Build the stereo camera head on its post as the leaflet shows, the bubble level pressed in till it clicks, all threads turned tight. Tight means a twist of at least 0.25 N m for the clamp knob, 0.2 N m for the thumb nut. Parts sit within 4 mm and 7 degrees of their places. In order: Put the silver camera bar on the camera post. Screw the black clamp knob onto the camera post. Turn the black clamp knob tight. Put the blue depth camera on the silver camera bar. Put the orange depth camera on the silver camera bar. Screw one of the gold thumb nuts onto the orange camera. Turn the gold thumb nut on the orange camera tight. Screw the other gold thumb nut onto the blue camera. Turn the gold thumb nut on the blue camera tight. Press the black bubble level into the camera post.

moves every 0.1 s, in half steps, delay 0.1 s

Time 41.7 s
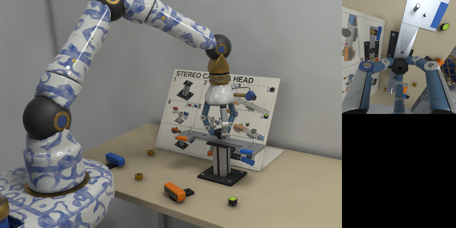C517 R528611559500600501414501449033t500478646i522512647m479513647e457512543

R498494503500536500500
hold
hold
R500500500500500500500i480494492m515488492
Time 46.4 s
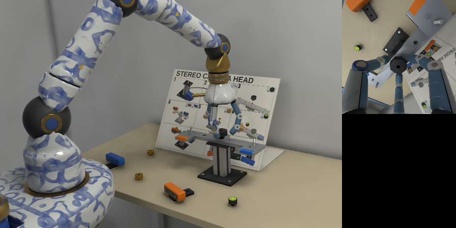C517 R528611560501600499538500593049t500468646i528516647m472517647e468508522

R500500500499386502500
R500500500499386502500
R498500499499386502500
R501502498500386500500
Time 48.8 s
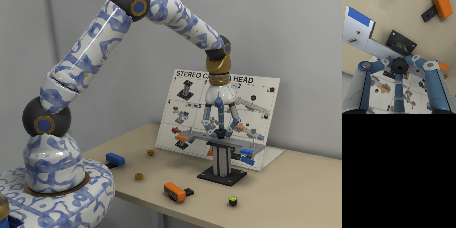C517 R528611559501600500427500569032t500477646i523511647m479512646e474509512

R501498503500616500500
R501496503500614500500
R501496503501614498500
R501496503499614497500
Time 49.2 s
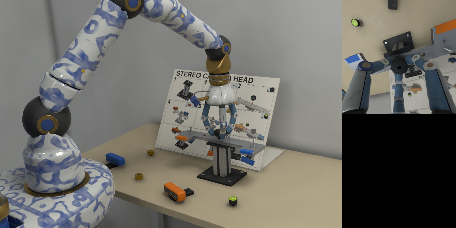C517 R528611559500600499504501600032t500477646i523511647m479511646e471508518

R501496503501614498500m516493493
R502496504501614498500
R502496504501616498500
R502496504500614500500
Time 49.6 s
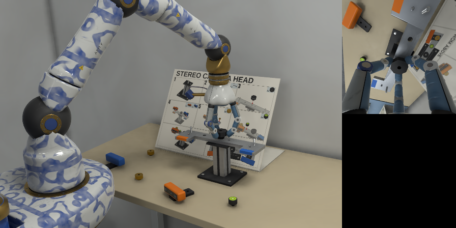C517 R528611559500600499578501563032t500476646i522510647m479511646e468508523

R502496504501614498500
R502496504499616497500
R503496502499616497500
R503496502501614498500
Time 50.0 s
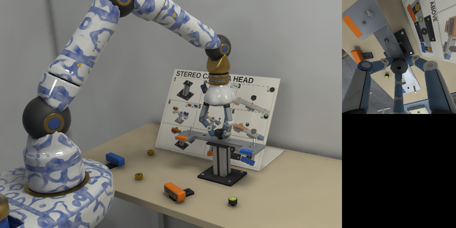C517 R528611559499600499598501482032t500476646i522511647m478511647e465508528

R503496502501614498500i483492492m518494492
R503496502500614500500
R503496502501616498500
R502496501501614498500
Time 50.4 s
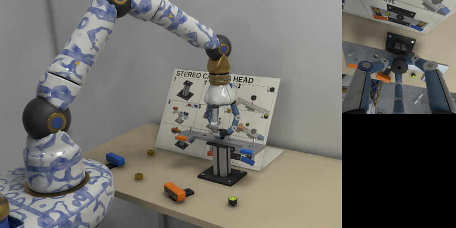C517 R528611559499600500560501420032t500477646i521511647m478511647e463509533

R502496501501614498500e491502518
R502496501500616500500
R502496501500616500500i483490492
R502496501500614500500
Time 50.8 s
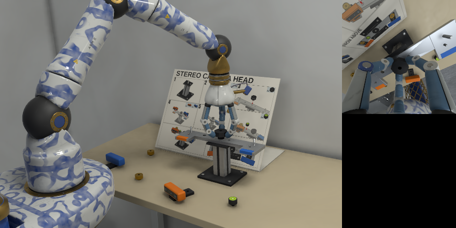C517 R528611560499600501468501405032t500477646i522512647m479513647e460510538

R500496500501614498500
R500496500501600498500
R500496500500576500500e482516536
R500494500500546500500
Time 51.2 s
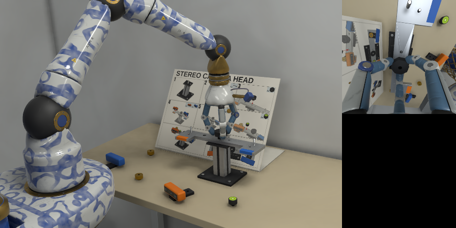C517 R528612560500600501409501458032t500478646i523511647m480514646e457512544

R499494502500520500500t501511495i480492491m516490492e491508518
hold
hold
Ri481493492m514491493
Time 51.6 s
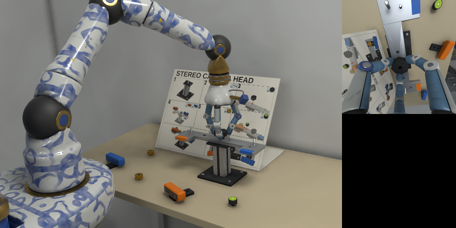C517 R528612559500600501402500478032t500477646i524511647m480513646e455514548

Rt500505498i490496497m507495497
Rt500499500i500500501m500501500
Ri501500500m499501500
Rt500499500i501501500m499501500
Rt500498500i501501499m498501500
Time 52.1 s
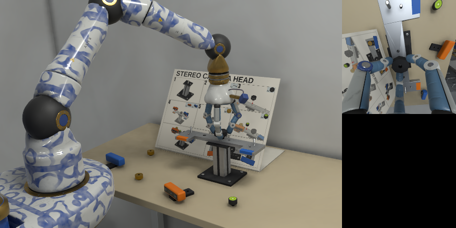C517 R528611560500600501402500478036t500476646i526512648m479514647e455514548

Rt500497500i502501499m497502500
Rt500493500i504504499m494503500
Ri502504499m494502500
hold
Ri499501500m498500500
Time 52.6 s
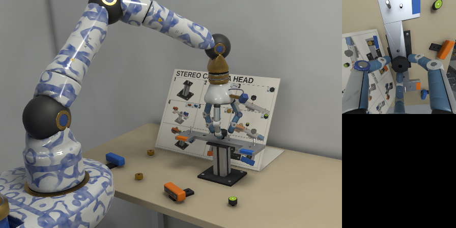C517 R528611560500600501402500478047t500469646i529515647m474517647e455514548

Rt500499500
Ri499500500
R500500500500486500500
R500500500500462500500
R501500498498432499500
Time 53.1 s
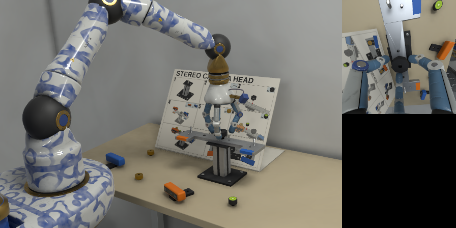C517 R528611560500600501403500474049t500468646i528516647m472517647e455514548

R501500498498406499500
R501498498500390500500
R500498500499386502500
R500500500499386502500
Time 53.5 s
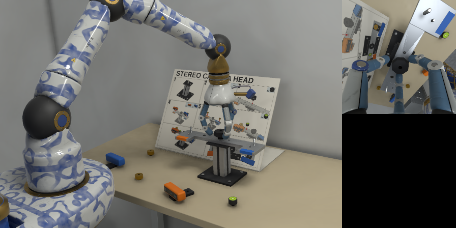C517 R528611559500600501438501421049t500468646i528516647m472517647e458511543

R500500500500386500500
R500500500500386500500
R500500500500384500500
R500498500499386502500
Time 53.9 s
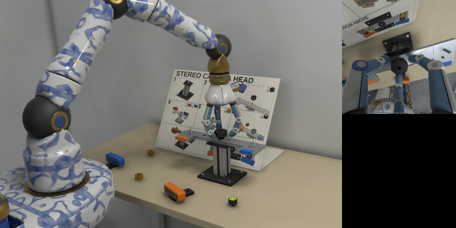C517 R528611560499600500519500402049t500468646i528516647m472517647e460510538

R498500499499386502500
R500500500499386502500
R500500500500384500500
R501500498502384501500
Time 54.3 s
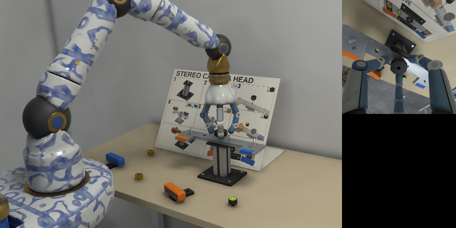C517 R528611560499600499586500450049t500468646i528516647m472517647e463509533

R501500498499386502500
R500500500499386502500
R499500502499386502500
R501500498500386500500
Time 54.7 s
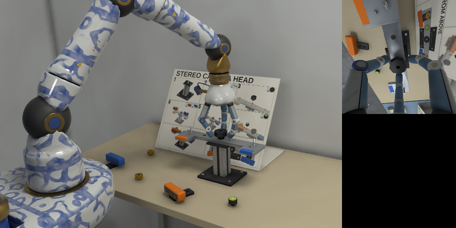C517 R528611560500600499595500533049t500468646i528516647m472517647e466508528

R501500498500386500500
R498500499499386502500
R498500499499386502500
R500500500499386502500
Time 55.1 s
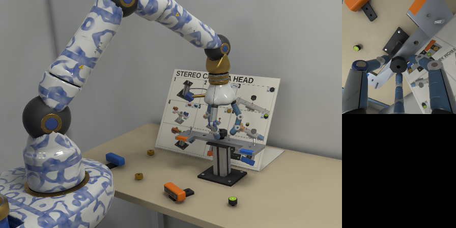C517 R528611560501600499538500593049t500468646i528516647m472517647e468508522

R500500500500386500500
R500500500500386500500
R500500500499384502500
R500500500499384502500
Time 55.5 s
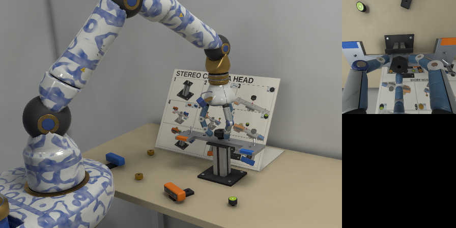C517 R528611560501600500455500589049t500468646i528516647m472517647e471508517

R500500500500386500500
R499500497500386500500
R501500498500386500500
R500500500499386502500
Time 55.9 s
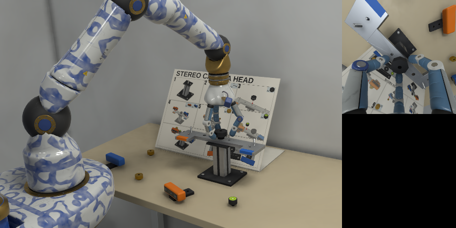C517 R528611560501600501403501524049t500468646i528516647m472517647e474509512

R500500500499386502500i499499500m501499500
R500500500500400500500t500504500i495497500m505497500e520516470
R500500500500424500500e522518466
R500500500500452500500t500504500i495497500m505497500
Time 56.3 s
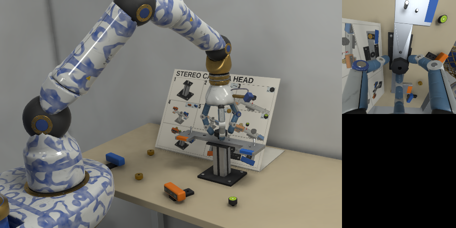C517 R528611560500600500416500446046t500468646i527515647m473516647e478512506

R500500500t500504501i495497500m505497500
Rt500504501i495497500m501499500
Rt500505500i499500499
Rt500506499
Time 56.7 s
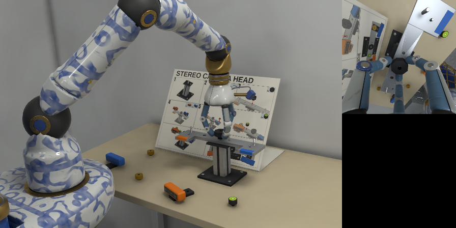C517 R528611560500600501429501429036t500474647i523512647m477513647e480514503

Rt500503499i496498499m504498499
Rt500506497i489494496m511494496
R498500499500514500500t500511495i483490492m517491492e508508488
R500500500500538500500t500510496i485492494m514492494
R500500500500568500500i485494494
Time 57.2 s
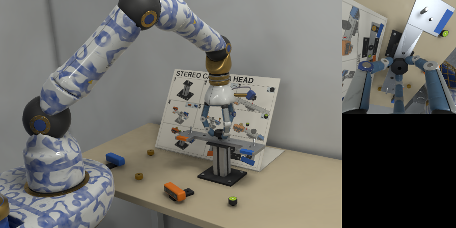C517 R528611559500600501426500433033t500477646i522511647m478513647e481514502

R499498502501594498500
R500498500501610498500i484494494
R500498500501614498500t500511496i482493493m515491493
R499498502501614498500t500512495i481492492m516490492
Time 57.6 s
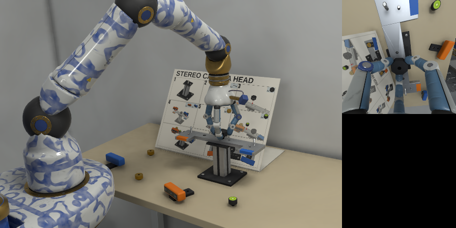C517 R528611559501600501400501490032t500477646i522511647m479513647e478512506

R501498503501616498500t500513494i480492491m517489491
R501498503500616500500
R501498503500616500500
R501498503501614498500
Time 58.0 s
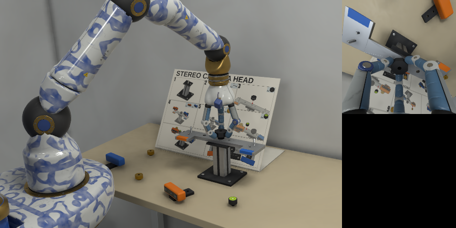C517 R528611559501600500427500569032t500477646i522510647m479513646e474510512

R502498504501614498500
R502496504501614498500t500513495i479494492m516489492
R502496504501614498500
R502496504501616498500
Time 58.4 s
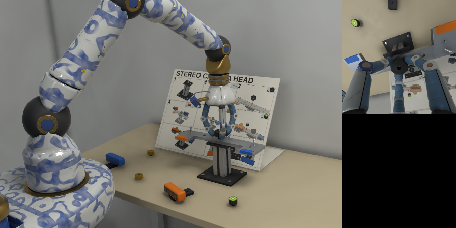C517 R528611559500600499504501600032t500476646i522510647m479512646e471508518

R503498502499616497500
R503498502499614497500
R503496502501614498500
R504496500501616498500m518492492
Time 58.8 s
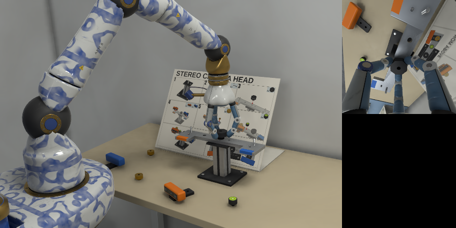C517 R528612559500600499578501563032t500476647i521510647m478511647e468508523

R504496500499616497500
R503496499499614497500
R503496499501614498500
R503496499500616500500
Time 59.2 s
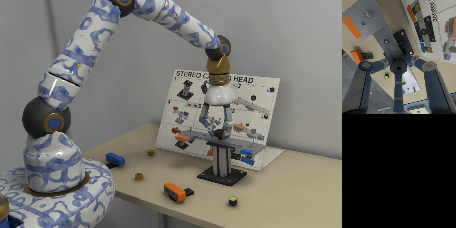C517 R528612560499600499598500482032t500476647i520511647m477511647e465508528

R503496499500614500500
R503496499501614498500i482493491m519491491
R500496500501616498500
R500496500500616500500
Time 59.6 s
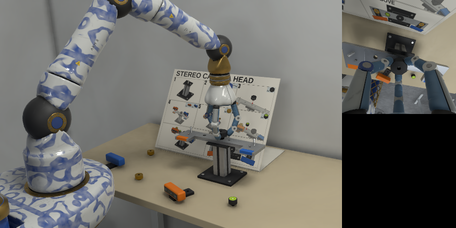C517 R528612560499600500551501414032t500477647i520511647m477512647e463509533

R500496500500614500500
R500496500500614500500
R500496500500616500500e487504520
R499496502500614500500
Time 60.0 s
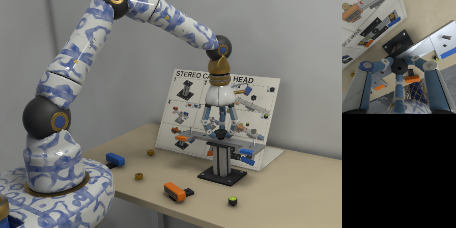C517 R528612559499600501479501402032t500478646i521511647m478513647e460510539

R499496502500614500500t500511495i478496491m516485491
R500500500500496500500i476499490m514482490
Ri475503491m511479491
hold
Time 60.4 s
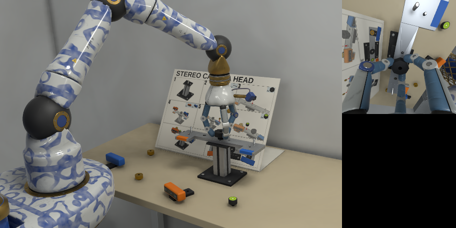C517 R529612559500600501425501433031t500479646i523508647m481517647e459511542

hold
R496498502
hold
R495498504500504500500
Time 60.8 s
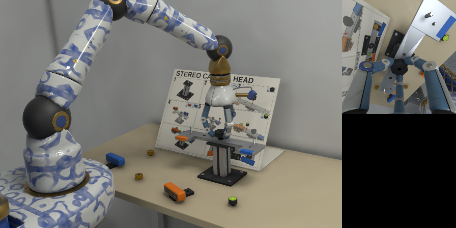C517 R529612559500600501434501425031t500479646i520511647m477515647e459511541

R495498504500510500500
R495498504500518500500
R495498504500526500500t500510496i478500491
R496498502500532500500
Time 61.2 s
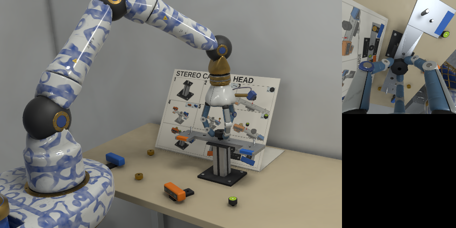C517 R529612559500600501427501432032t500479646i521509647m478516647e459511541

R496498502500532500500m515480490
R496498502500526500500m514478490
R498498503502520501500
R498498503502516501500
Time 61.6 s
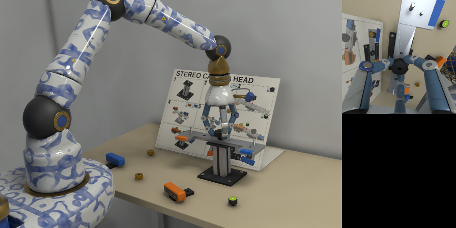C517 R529612559500600501415501448032t500479646i522508647m480517647e458511543

R498498503500512500500m512476490
R500500500500496500500
hold
hold
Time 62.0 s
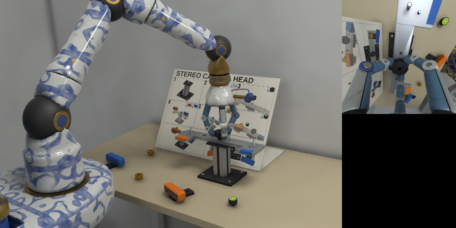C517 R529612559500600502414501449032t500479646i522508647m479517647e458512543

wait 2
Rt500506498i487501496m508487495
Rt500501500i499500500m501499500
Rt500499500i501501500m499500500
Rt500498500i501501500m498500500
Rt500498500i501502500
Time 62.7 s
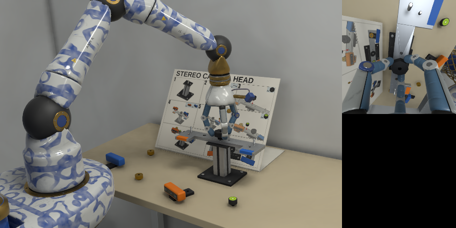C517 R529612559500600502414501449035t500477647i524508647m479519647e458511543

Rt500497500i501502500m498500500
Rt500492500i506507500m493501500
Ri505507499m493500499
Rt500495500i503505499m496498499
Rt500498500i500502500
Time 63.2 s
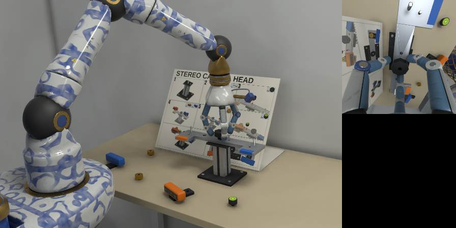C517 R529612559500600502414501450047t500470647i528514647m473519647e458512543

Ri499501500
Rm501499500
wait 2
R496468502500492500500t500496500i503502500m497501500
R491442503500480500500
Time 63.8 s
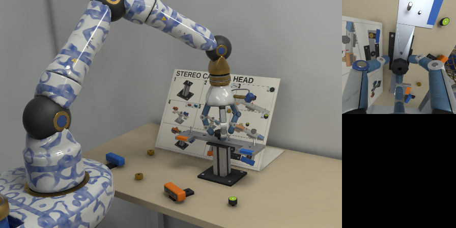C517 R529612559500600502414501450049t500468647i528516646m472517646e458512543

R473448509500448500500
R460468514499416502500
R453484517497400501500
R452492519499396502500
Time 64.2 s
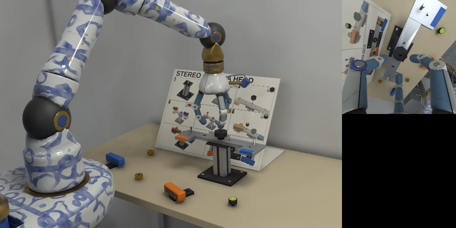C517 R524602561500600502438501422056t500464647i531518646m469518646e453506538

R450496518499396502500
R452498519499398502500
R452500519499396502500
R452504519499396502500
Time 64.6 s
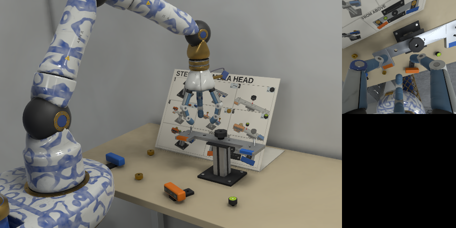C517 R513601565499600500510500401056t500464647i531518646m469518646e448501533

R452504519501398503500
R450504518501398503500
R450506518499398502500
R452508519499396502500
